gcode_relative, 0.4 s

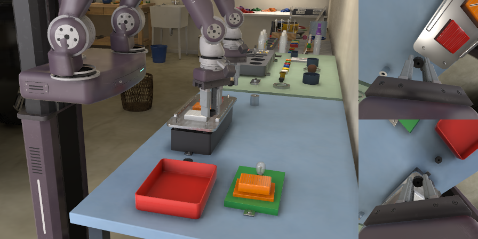R 414 -85 142, -1 1 -100, -61 -79 -1, 26. L 414 268 140, 0 -1 -100, -92 -39 1, 27. Base. Camera 621 -1135 491, -26 91 -33, 96 27 0

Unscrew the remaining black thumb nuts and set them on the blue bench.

T1 G91 G1 X29.6 Y-44.0 Z-24.5 A-0.3 B0.3 C-46.0 S0.3
T2 G91 G1 X2.9 Y47.6 Z-27.2 A-0.4 B-0.3 C-45.5 S0.0
